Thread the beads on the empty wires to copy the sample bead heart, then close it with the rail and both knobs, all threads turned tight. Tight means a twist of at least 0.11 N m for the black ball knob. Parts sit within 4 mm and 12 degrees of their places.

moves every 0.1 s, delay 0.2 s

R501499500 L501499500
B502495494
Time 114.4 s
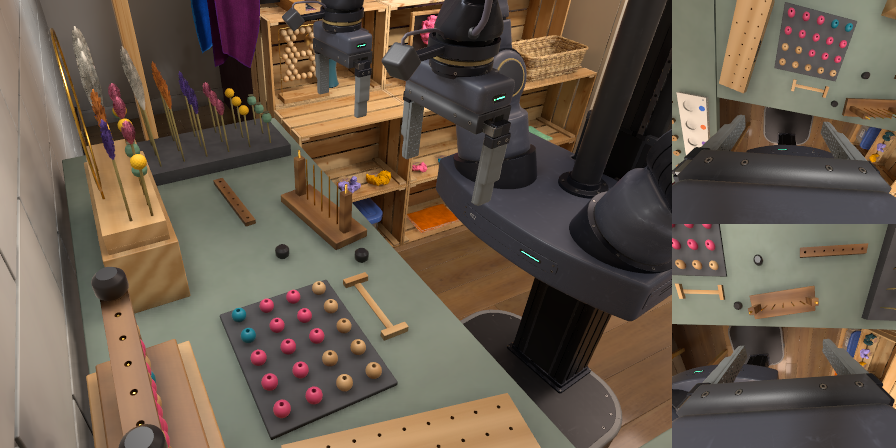C537 R503595464500600500446500584110e559512513 L532580378500600500446500584110e610513377

B508484480
B514472465
B517466459
B515472466
B508485482
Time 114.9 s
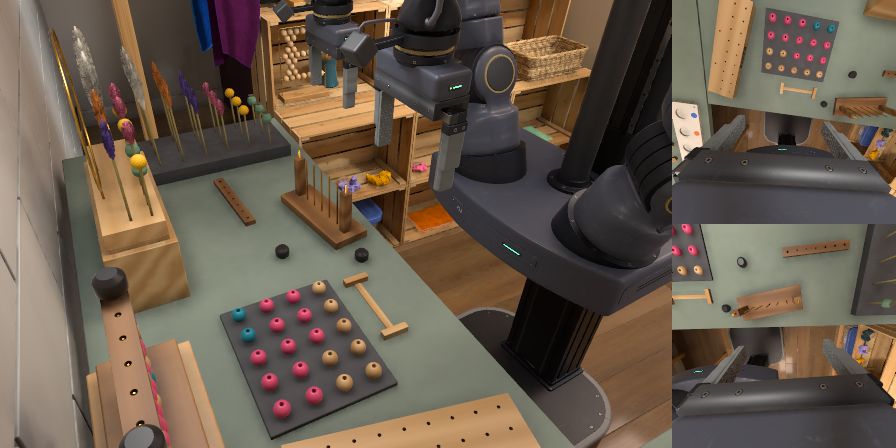C537 R494595479501600500453500588110e555512522 L516580391500600500453500588110e594513384

hold
hold
hold
hold
hold
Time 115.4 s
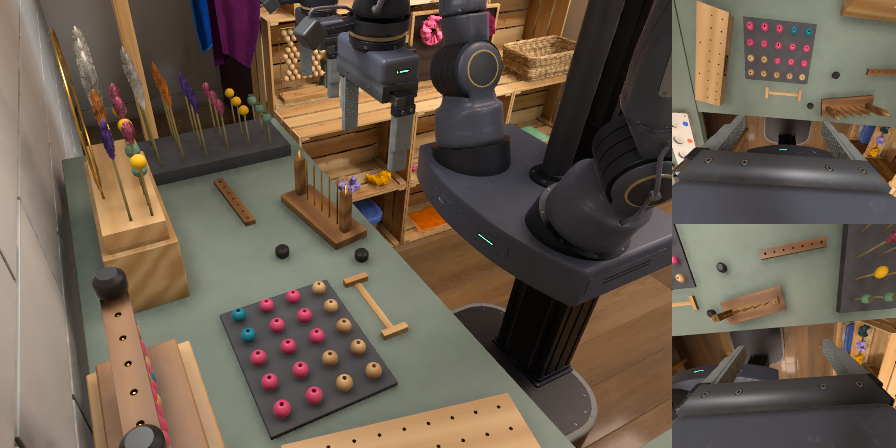C537 R493594484500600500456500590110e554512526 L512580395500600500456500590110e589513386

hold
hold
R505499512 L495507499500505500460
R509499525 L488516498500510500460
R512500538 L483524498500515500460
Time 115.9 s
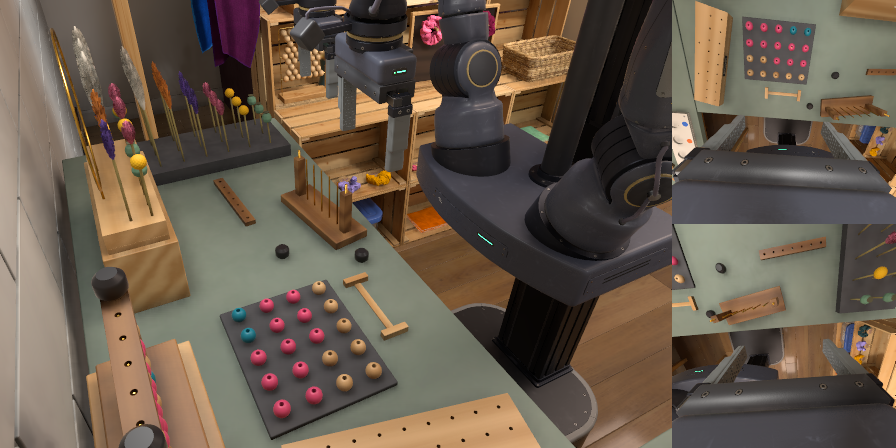C537 R492595486501600500456500590110e555512527 L510581395500600500458500591110e587513386

R514500545 L481527497500518500500
R516499548 L479530496500519501460
R517499549 L478530496500519501460
R516499549 L478530497500519500464
R516499547 L478530497500519500500
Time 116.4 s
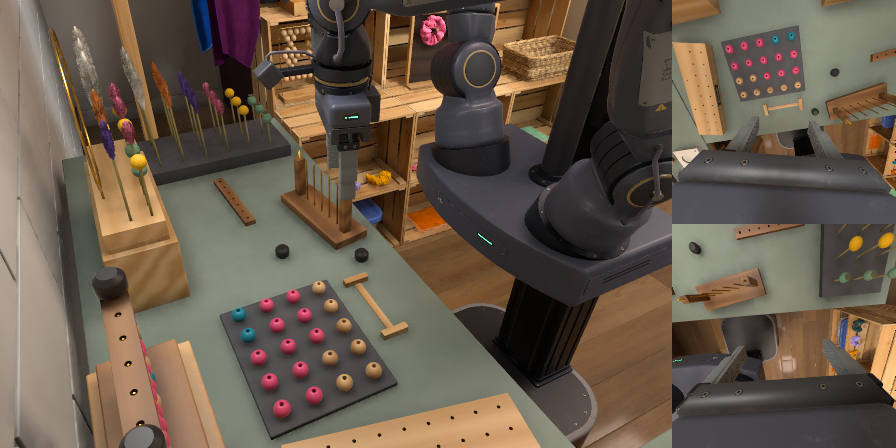C537 R499595508500600499456501590110e571513530 L500595394500600500487500599070e575518385

R513499539 L478530497500519501500
R510499529 L478529496500519501500
R506499516 L478530496500519501500
R503499506 L478530496500519500500
L479529497500519500500
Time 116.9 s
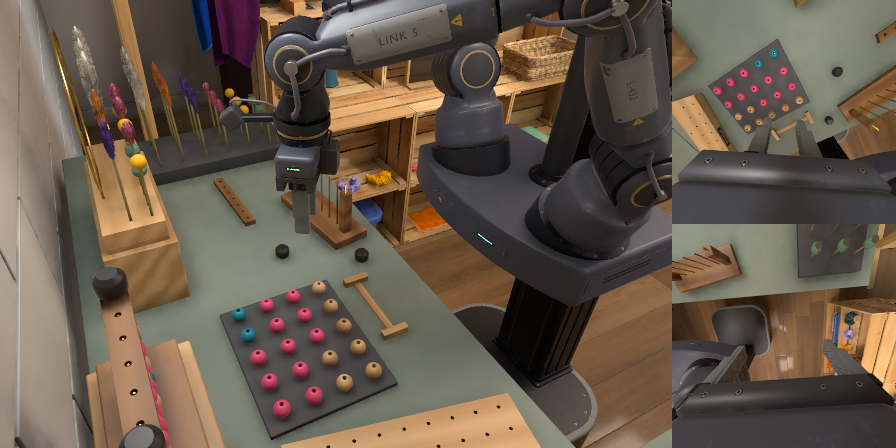C537 R504595526500600499456501590110e580514530 L488611392500600500522500598034e561528383

L479529496500519501500
L479529496500518501500
L478529497500519501500
L478529497500519500500
L479529496500519500500
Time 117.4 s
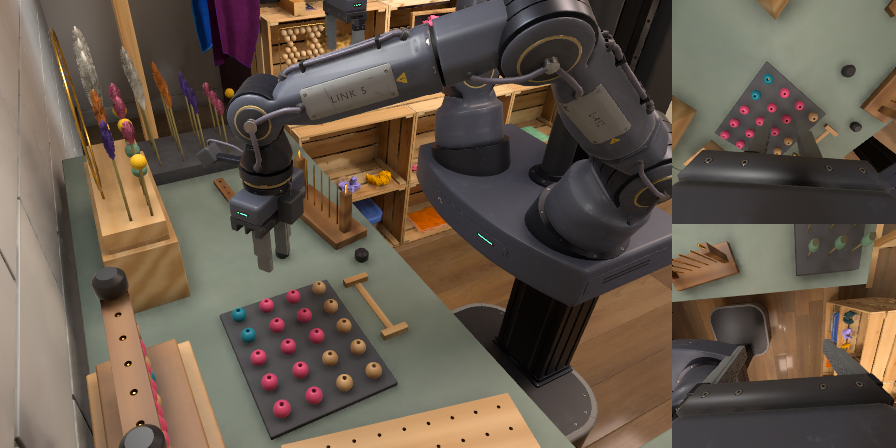C537 R505594526500600500456500590110e580514530 L476626390500600500553500585034e549540381

L479530496500519501500
L479528496500518501500
L482524498500515501500
L487518498500512501500
L493509499500507501500
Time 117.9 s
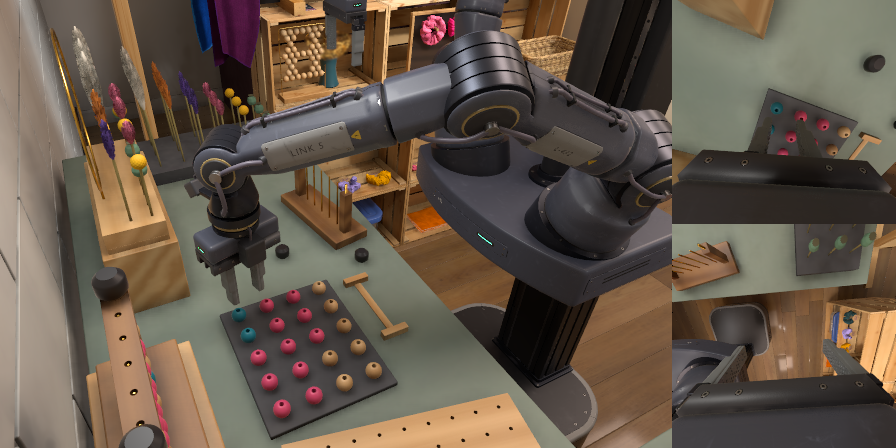C537 R505595526500600500456500590110e580514530 L465641389501600500578499563034e538556382

L498503499
hold
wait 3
R502499499500500501500 L502498500
hold
R502499500
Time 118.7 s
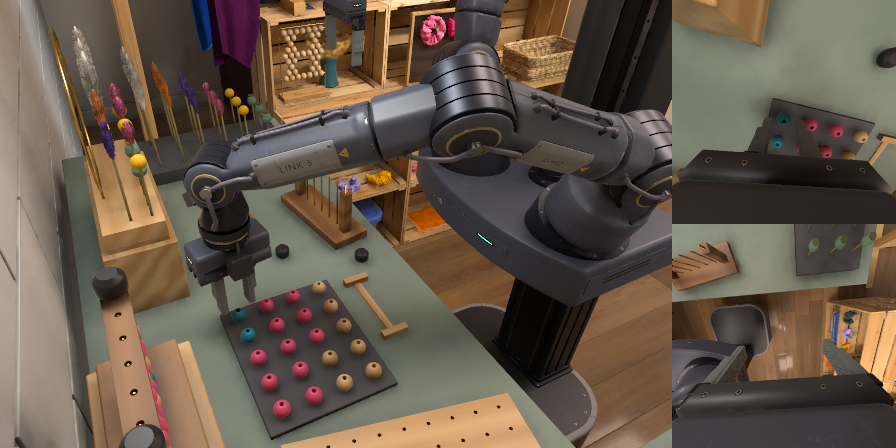C537 R505595526500600500456500590110e580514530 L463644388500600500581500558034e537559382

hold
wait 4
L501507499
L501514499
L502518499
L502516499
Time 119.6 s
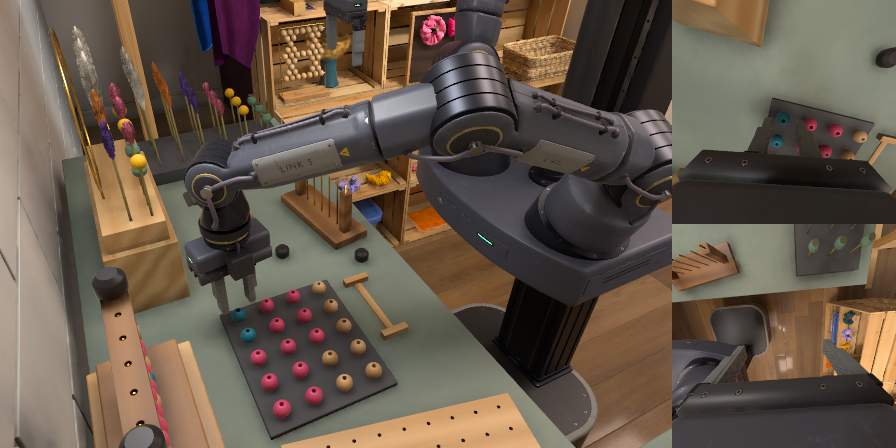C537 R505594526500600500456500590110e580514530 L463646388500600500581500558034e536561382

L501509499
L501503500
hold
L501499500500500500485
hold
